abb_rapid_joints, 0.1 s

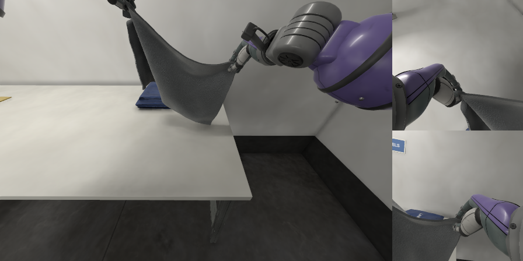R joints 129 49 -75 109 40 -62 87, 663 -113 1051, 52 38 -77, 85 -22 47, 0, tips 16 43 123, 21 57 125, 4 55 125, -12 53 122. L joints 143 50 -74 87 67 -43 30, 703 185 1196, 66 -24 -71, -67 22 -71, 0, tips 14 -44 121, 21 -57 125, 4 -57 125, -13 -53 122. Torso joints 277. Base. Head 0 40. Camera 209 0 1168, 76 0 -64, 0 -100 0
T_ROB_R: MoveAbsJ [128.6,48.6,-75.0,109.4,40.3,-61.7,86.7], vmax, fine, tool0;
T_ROB_R: g_MoveTo 0.0;
T_ROB_R: Set_thumb [16.3,42.7,122.6];
T_ROB_R: Set_index [20.7,57.1,124.9];
T_ROB_R: Set_middle [4.1,55.4,124.6];
T_ROB_R: Set_ring [-12.3,52.8,121.7];
T_ROB_L: MoveAbsJ [142.6,49.8,-74.3,87.0,67.3,-42.7,30.0], vmax, fine, tool0;
T_ROB_L: g_MoveTo 0.0;
T_ROB_L: Set_thumb [14.1,-44.2,121.0];
T_ROB_L: Set_index [21.0,-57.1,124.9];
T_ROB_L: Set_middle [3.7,-57.3,125.0];
T_ROB_L: Set_ring [-12.7,-53.3,121.9];
Set_torso [277.2];
Set_base [0.0,0.0,0.0];
Set_head [0.0,40.1];

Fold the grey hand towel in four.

T_ROB_R: MoveAbsJ [130.7,48.2,-75.6,107.1,42.3,-61.1,80.4], vmax, fine, tool0;
T_ROB_R: Set_thumb [17.8,58.4,115.6];
T_ROB_R: Set_index [20.2,47.5,121.4];
T_ROB_R: Set_middle [4.6,51.2,122.5];
T_ROB_R: Set_ring [-12.3,52.7,121.7];
T_ROB_L: MoveAbsJ [141.6,50.9,-74.6,88.9,64.8,-43.7,32.4], vmax, fine, tool0;
T_ROB_L: Set_thumb [17.4,-55.1,116.1];
T_ROB_L: Set_index [20.3,-46.8,120.6];
T_ROB_L: Set_middle [4.1,-52.3,122.8];
T_ROB_L: Set_ring [-12.7,-53.2,122.0];
Set_base [0.0,0.1,0.0];
Set_head [-0.1,40.1];
